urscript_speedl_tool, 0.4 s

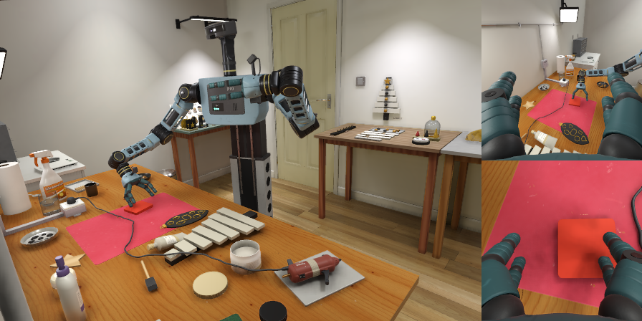R -498 528 1260, 55 76 -34, -56 3 -82, 105, tips 19 -60 131, 19 60 131, -19 61 131, -19 -61 131. L -65 55 948, -94 7 33, 34 3 94, 112, tips 19 66 131, 19 -66 131, -19 -66 131, -19 66 131. Base. Camera 568, -2 29 96, 100 7 0

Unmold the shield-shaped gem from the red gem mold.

speedl(in_tool([-0.010, -0.001, 0.011, 0.00, 0.00, 0.00]), a=5) # right
rq_move(17) # right
set_thumb([0.000, 0.000, 0.000]) # right
set_index([0.000, 0.000, 0.000]) # right
set_middle([0.000, 0.000, 0.000]) # right
set_ring([0.000, 0.000, 0.000]) # right
speedl(in_tool([0.001, 0.003, -0.003, 0.00, 0.00, 0.00]), a=5) # left
rq_move(0) # left
set_thumb([0.000, 0.000, 0.000]) # left
set_index([0.000, 0.000, 0.000]) # left
set_middle([0.000, 0.000, 0.000]) # left
set_ring([0.000, 0.000, 0.000]) # left
set_base([0.000, 0.000, 0.000])
